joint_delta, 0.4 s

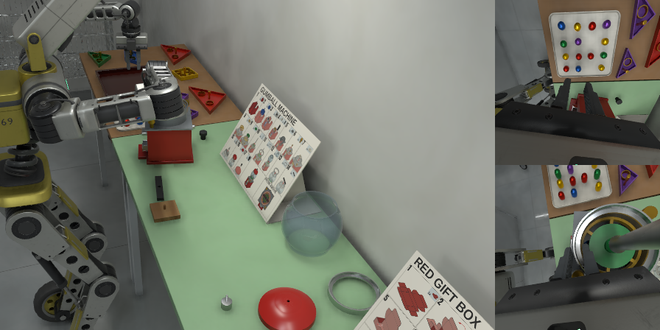R joints 102 19 -99 105 -76 52 -9, 376 90 189, -1 51 -86, 100 3 1, 20. L joints 123 75 -110 110 -78 99 -71, 379 363 233, 0 0 -100, 97 -26 0, 26. Torso joints 395. Base. Camera 29 -1518 1024, 34 77 -54, 92 -38 5

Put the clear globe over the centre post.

R540504549486556555492500 L500499500500501500501500 B500500500
